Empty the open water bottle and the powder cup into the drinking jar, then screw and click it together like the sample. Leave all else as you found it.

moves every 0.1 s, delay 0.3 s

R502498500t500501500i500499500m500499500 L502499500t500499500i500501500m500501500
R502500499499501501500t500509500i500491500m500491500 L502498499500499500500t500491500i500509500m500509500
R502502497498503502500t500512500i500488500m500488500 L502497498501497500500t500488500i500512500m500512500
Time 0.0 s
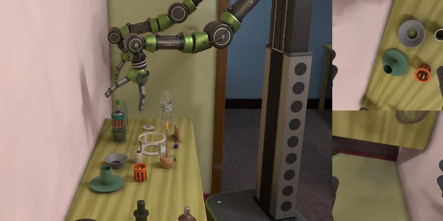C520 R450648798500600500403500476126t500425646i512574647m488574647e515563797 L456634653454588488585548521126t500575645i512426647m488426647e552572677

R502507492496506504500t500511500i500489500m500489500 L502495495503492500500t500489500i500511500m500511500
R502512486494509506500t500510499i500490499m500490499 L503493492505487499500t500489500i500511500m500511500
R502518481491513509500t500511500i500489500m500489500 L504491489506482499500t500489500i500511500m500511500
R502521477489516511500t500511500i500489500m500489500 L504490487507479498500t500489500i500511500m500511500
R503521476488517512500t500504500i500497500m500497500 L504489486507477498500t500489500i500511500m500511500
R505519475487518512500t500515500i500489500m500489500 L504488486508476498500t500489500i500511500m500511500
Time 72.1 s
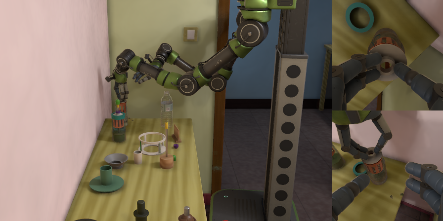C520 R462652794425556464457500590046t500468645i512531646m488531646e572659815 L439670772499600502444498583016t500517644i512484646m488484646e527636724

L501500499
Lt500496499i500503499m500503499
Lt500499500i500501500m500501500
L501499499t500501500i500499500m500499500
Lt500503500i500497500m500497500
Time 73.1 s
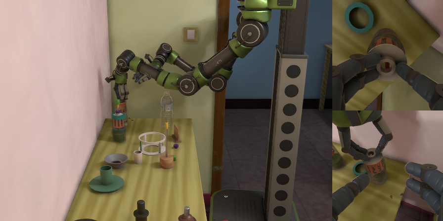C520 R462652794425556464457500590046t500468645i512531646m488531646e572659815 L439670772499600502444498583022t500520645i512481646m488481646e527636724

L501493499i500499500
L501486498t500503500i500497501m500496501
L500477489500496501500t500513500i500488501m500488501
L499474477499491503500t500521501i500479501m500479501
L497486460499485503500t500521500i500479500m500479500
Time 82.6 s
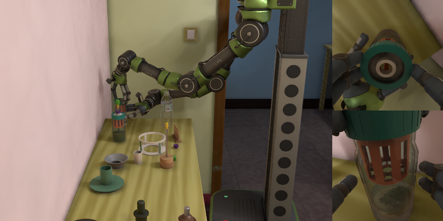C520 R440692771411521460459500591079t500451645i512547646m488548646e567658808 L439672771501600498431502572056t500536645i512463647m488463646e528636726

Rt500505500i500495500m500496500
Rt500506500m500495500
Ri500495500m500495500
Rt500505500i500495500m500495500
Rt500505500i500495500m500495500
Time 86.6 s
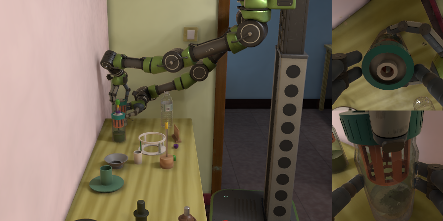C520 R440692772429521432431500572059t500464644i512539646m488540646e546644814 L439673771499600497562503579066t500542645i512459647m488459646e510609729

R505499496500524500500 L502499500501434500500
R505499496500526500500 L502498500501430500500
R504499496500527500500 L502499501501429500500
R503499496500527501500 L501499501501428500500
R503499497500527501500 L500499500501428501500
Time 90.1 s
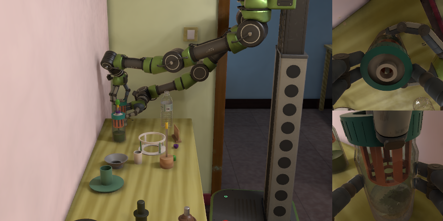C520 R440692771429521432431500572059t500463644i512539646m488540646e546644814 L439673771499600498562503579056t500536645i512463646m488463646e510610729

Lt500501500i500499500m500499500
Lt500502500i500497500m500497500
Lt500502500i500496500m500496500
Lt500503500i500496500m500496500
Lm500498500
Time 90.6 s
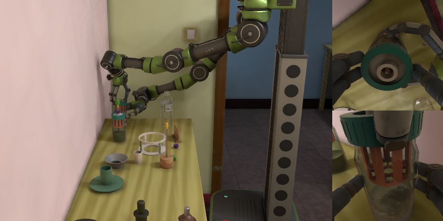C520 R440692771429521432431500572059t500463644i512539646m488540646e546644814 L439673771499600498562503579060t500539645i512462647m488462646e510609729

Li500499500
R502499500500503500500 L502499499500492500500t500502500
R502499499500510500500 L502499499500473500500
R503499497500517500500 L502499499500453501500
R504499496500523500500 L503499499500438501500
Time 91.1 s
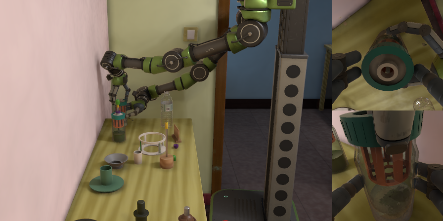C520 R440692772429521432431500572059t500463644i512539646m488540646e546644814 L439673771499600497562503579066t500542645i512458647m488458646e510609729

R504499496500525500500 L502498500500431500500
R504499496500527500500 L502498501501429500500
R503499496500527501500 L501499501501428500500
R503499496500527501500 L501499501501428501500
R503499497500524501500 L500498501501435501500
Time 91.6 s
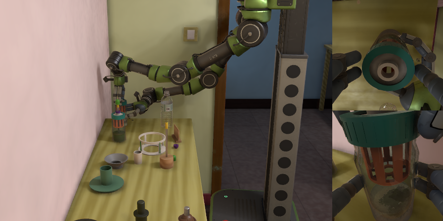C520 R440692771416521449448500586059t500463644i512539646m488540646e560654810 L439673771500600496506504600068t500543645i512458647m488458646e519626726

R503499498500517500500 L500498501501455502500
R502499499 L500499501501476501500
hold
L501500500t500495500i500505500m500505500
R501499500500500501500
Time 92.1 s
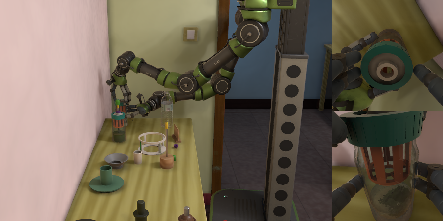C520 R440692771404521481480500598059t500463644i512539646m488540646e575661805 L439673771503600498424504565068t500543645i512458647m488458646e528636727

Lt500495500i500505500m500505500
Lt500495500i500499500m500499500
Lt500499500i500501500m500501500
Lt500491499i500508499m500508499
Lt500483497i500516498m500516498
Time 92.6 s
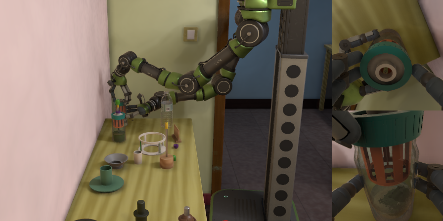C520 R440692771404521483483500599059t500463644i512539646m488540646e575661805 L439673771503600499419503559061t500539645i512461647m488461646e528636727

Lt500478495i500519497m500519497
R501499500500497500500 L501499500500506500500
R500499501500490500500 L502499500500526500500t500478495i500519497m500519497
R500499502500483500500 L502499500500547500500
R500499503500477500500 L502499500500563500500
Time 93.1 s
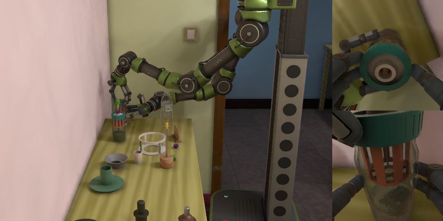C520 R440692771404521483483500599059t500463644i512539646m488540646e575661805 L439673771503600499419503559057t500536645i512462647m488462646e528636727

R499499504500474500500 L502499500501570500500
R499499504500473500500 L501499499501572500500
R499499504500474500500 L502499499501572500500
R499499504500475500500 L502499499501569500500
R499499504500476500500 L502499499501564500500
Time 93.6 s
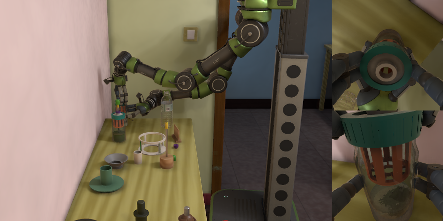C520 R440692771411521459458500591059t500463644i512539646m488540646e564656809 L439673771501600496476504597057t500536645i512462647m488462646e521629725

R501499504500482500500 L503499499501547499500
R502498502
hold
hold
hold
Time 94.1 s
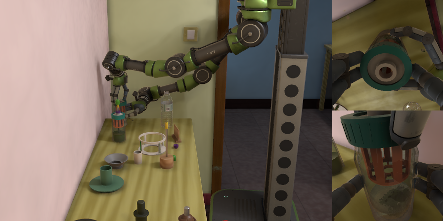C520 R440692771428520434432500574059t500463644i512539646m488540646e546644814 L439673772498600498557503582057t500536645i512462647m488462646e511611728

hold
R501499500 Lt500480495i500517497m500517497
Lt500491498i500508499m500508499
Lt500501500i500499500m500499500
Lt500501500i500498500m500498500
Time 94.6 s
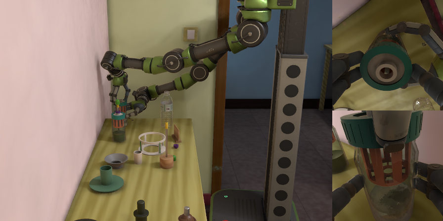C520 R440692771429521432431500572059t500463644i512539646m488540646e546644814 L439673771499600498562503579057t500536645i512462647m488462646e510610729

Lt500502500i500497500m500497500
Lt500503500i500496500m500496500
Lm500497500
Li500498500
Lt500502500
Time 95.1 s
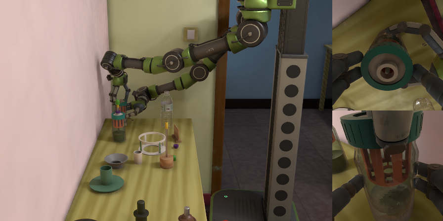C520 R440692772429521432431500572059t500463644i512539646m488540646e546644814 L439673771499600498561503579062t500539645i512461647m488461646e510610729

L502499499500486500500
L501499500500465500500
L501499499500447500500t500501501
L502499500500438500500
L502498500500435500500
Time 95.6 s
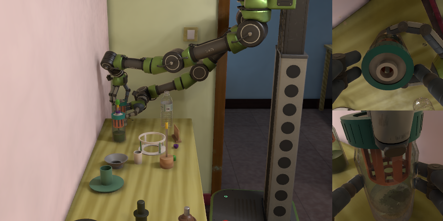C520 R440692772429521432431500572059t500463644i512539646m488540646e545644814 L439673771499600497559503580068t500542645i512458647m488458646e511611728

L502499501501434501500
L501499501501434501500
L501499500501434501500
L500498500501448501500
L501498501501468501500
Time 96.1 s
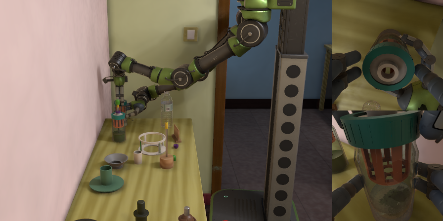C520 R440692772429521432431500572059t500463644i512539646m488540646e545644814 L439673771502600496474504596069t500544646i512458647m488458646e524632725

hold
Lt500499500i500502500m500502500
L501500500t500495500i500505500m500505500
hold
Lt500495500i500505500m500505500
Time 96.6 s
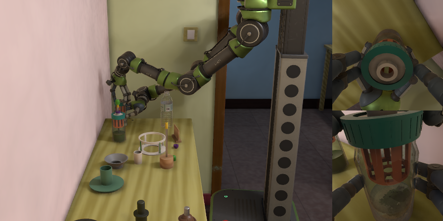C520 R440692772429521432431500572059t500463644i512539646m488540646e545644814 L439673771502600499428503569069t500544646i512458647m488458646e528636726

Lt500495500i500505500m500500501
Lt500492498i500506499m500506499
Lt500479495i500516497m500517497
Lt500468490i500526494m500527494
L501499499500501500500t500467489i500527494m500527494
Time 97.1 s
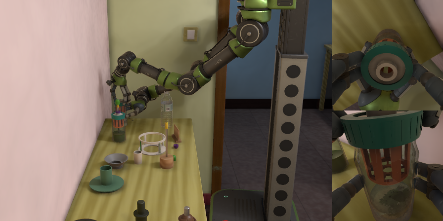C520 R440692772429521432431500572059t500463644i512539646m488540646e545644814 L439673771502600498427503568060t500539646i512462647m488461647e528636726

L502499499500512500500t500466489i500528493m500529493
L502499499500528500500
L502499499500542500500t500467489
L502499499500549500500
L502499499501550500500
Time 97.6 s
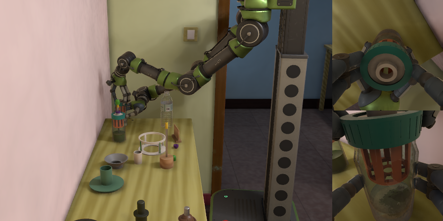C520 R440692772429521432431500572059t500463644i512539646m488540646e546644814 L439673771502600498429503570056t500536645i512463646m488463646e528636726

L502499500501548500500
L502499500501545500500
L502499499500543500500
Rt500534490i500473494m500473494 L502499500500534500500
hold
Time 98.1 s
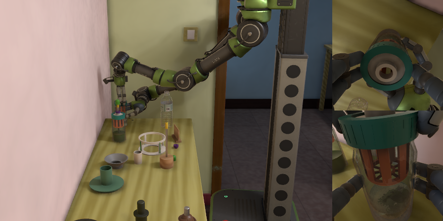C520 R440692772428521433432500573059t500462645i512538646m488538646e546644814 L439674771501600497487503599056t500536645i512463646m488463646e521628725

Li500530492m500527493
Ri500475495m500476496 L502499500501506500500
hold
hold
Rt500532491i500477496m500478497 Lt500471491i500528493m500524494
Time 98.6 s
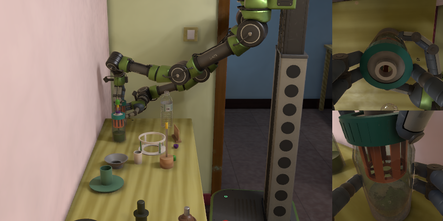C520 R440692772427520435433500575058t500461645i512536645m488536645e548645814 L439674771500600496519504598056t500536644i512462646m488464646e517624726

Rt500515497i500489499m500490499 Lt500486497i500513498m500511498
Rt500499500i500500501m500500501 Lt500501500i500500501m500499500
Rt500498500i500501500m500501500 Lt500502500i500499500m500498500
Rt500497500i500502500m500502500 Lt500503500i500498500m500498500
Rt500496500i500503500m500503500 Lt500504500i500498500m500498500
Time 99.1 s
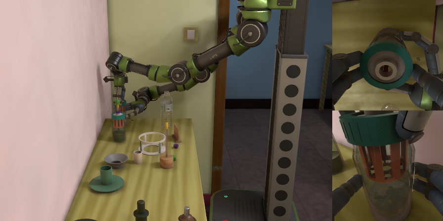C520 R440692772427520435434500575059t500461645i512537645m488537645e548646814 L439674771500600497519503598056t500536644i512461646m488464646e517624726

Rt500494500i500506500m500506500 Lt500506500i500497500m500496500
Rt500496500i500506501m500506501 Lt500505501
hold
Ri500501501m500502501
Li500502500
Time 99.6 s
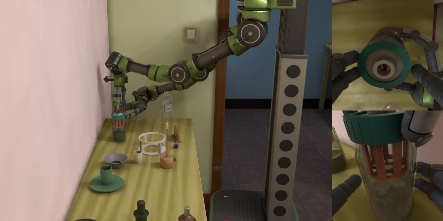C520 R440692772429521433431500572071t500455645i512543645m488543645e546644814 L439674771500600497523503597067t500541645i512456647m488458646e517623726

Lm500500501
Rm500499500
Lm500501500
hold
hold
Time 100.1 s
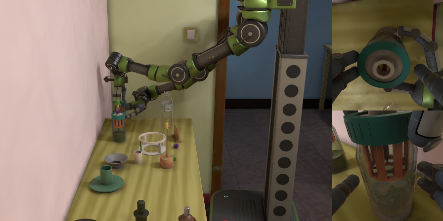C520 R440692772429521432431500572075t500454645i512546647m488546646e545644814 L439674771500600497523503597070t500544645i512456647m488457647e517623726

hold
hold
R502498500
hold
Li500502500
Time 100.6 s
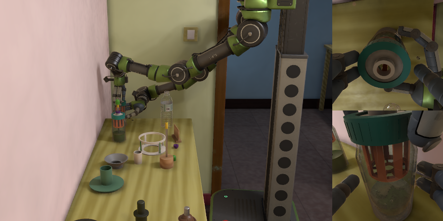C520 R440692772429521432431500572075t500454645i512545647m488546646e545644814 L439674771500600497523503597070t500544645i512456647m488458647e517623726

hold
hold
Li500501500
R503498500 L501498500
R507497504 L501493500
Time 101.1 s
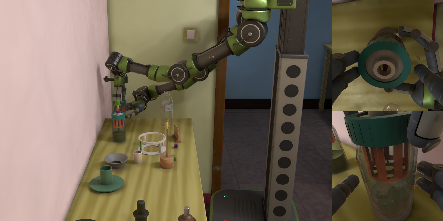C520 R440692772429521432431500572075t500454645i512545647m488546646e546644814 L439674771500600497523503597069t500544645i512457647m488458647e517623726

R512496509 L502485500t500496500i500504500m500504500
R521494518 L504473498500499500500t500488500i500512500m500512500
R527491524 L509466493500497499500t500488500i500503500m500512500
R527491524 L521471480500491498500t500488500i500497500m500512500
R522493519 L534482465500485496500t500497500i500503500m500502500
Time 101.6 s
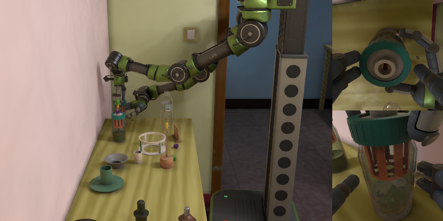C520 R441692773429521432431500572075t500454645i512545647m488546646e548646814 L439672771500600497522503597068t500543645i512458647m488458646e517623726

R514495511 L545493454500480495500t500488497i500515498m500509498
L550498449499478496500t500495500i500508500m500505500
L552502449499478497500i500506500
R501499500 L553505450498479498500i500504501
L554507450498480499500
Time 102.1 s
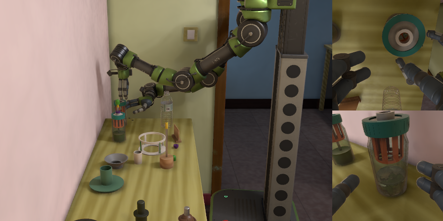C520 R450689781429521432431500572075t500454645i512545647m488546646e559653817 L448663763503600498509502600043t500529645i512466647m488471646e523633721

L554509450498480500500t500493498i500505499m500505499
L553512451499481501500t500501500i500502500m500501500
L552515451498482501500t500501500
L551518451498484501500m500498500
L550520451498485501500
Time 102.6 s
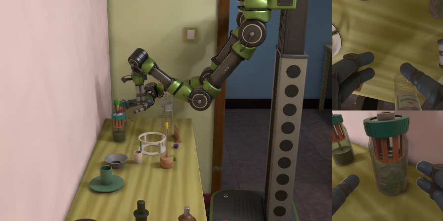C520 R451689781429521432431500572075t500454645i512545647m488546646e560654817 L468664743505600498480503598031t500524645i512475647m488476646e542652710

L549523452498486501500m500499500
L547526452498487501500
L545530453498489501500
L542533454499490500500
L538535457499492500500
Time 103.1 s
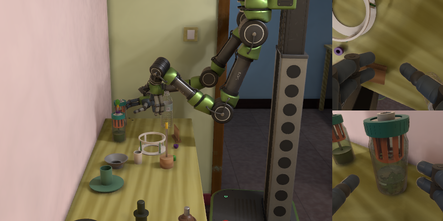C520 R451689781429521432431500572075t500454645i512545647m488546646e560653817 L488672723503600497458504591032t500525645i512476647m488476646e565663701

L533534461499494500500
L525527470498496500500
L518519479
L510510488499498500500
L506505494
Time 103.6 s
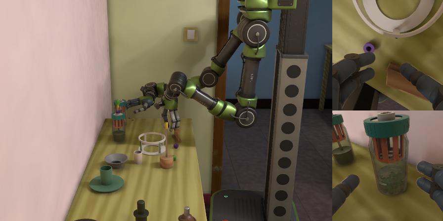C520 R451689781429521432431500572075t500454645i512545647m488546646e560653817 L505686703503600496446505584032t500525645i512476647m488476646e592667699

hold
hold
hold
hold
hold
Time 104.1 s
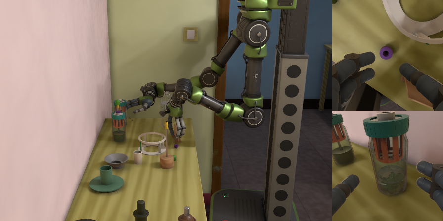C520 R451689781429521432431500572075t500454645i512545647m488546646e560653817 L509690699503600495444506583032t500525645i512476647m488476646e596666699

L500500501
hold
R500500500
hold
hold
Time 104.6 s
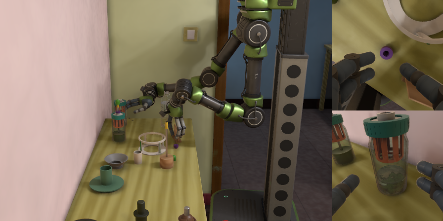C520 R451689781429521432431500572075t500454645i512545647m488546646e560653817 L509690699503600495444506583032t500525645i512476647m488476646e596666699

R501499500
hold
L501500500
L502505500
L502513499
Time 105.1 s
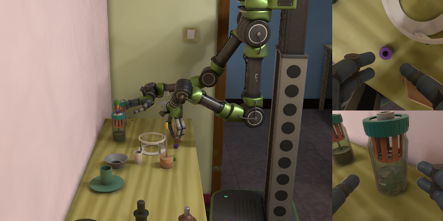C520 R450689781429521432431500572075t500454645i512545647m488546646e559653817 L508690699503600495444506583032t500525645i512476647m488476646e596666699

L502523499
L502529498
L502529498
L502524498
L502515499
